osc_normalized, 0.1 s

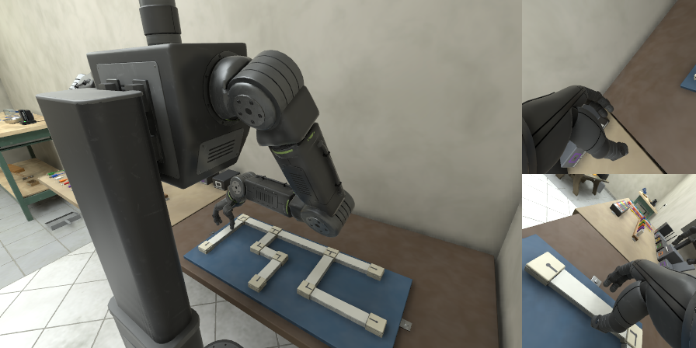R 244 117 43, 1 1 -100, 0 100 1, 46, tips 12 9 104, 21 68 105, 6 68 105, -9 35 50, -19 34 44. L 359 320 141, 0 0 -100, -97 26 0, 50, tips 13 -8 104, 20 -70 105, 6 -70 105, -8 -34 55, -18 -33 50. Base. Camera -282 -465 580, 72 56 -42, 60 -80 -5

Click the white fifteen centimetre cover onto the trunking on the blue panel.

[0.025, -0.114, 0.084, 0.000, 0.000, 0.000, -0.49, 0.000, 0.000, 0.000, 0.000, 0.000, 0.000, -0.006, 0.007, -0.004, 0.000, 0.000, 0.000, 0.005, -0.001, 0.015, 0.000, 0.000, 0.000, 0.000, 0.000, 0.000, -0.25, 0.000, 0.000, 0.000, 0.000, 0.000, 0.000, 0.000, 0.000, 0.000, 0.000, 0.000, 0.000, 0.000, 0.000, 0.000, 0.000, 0.000, 0.000]
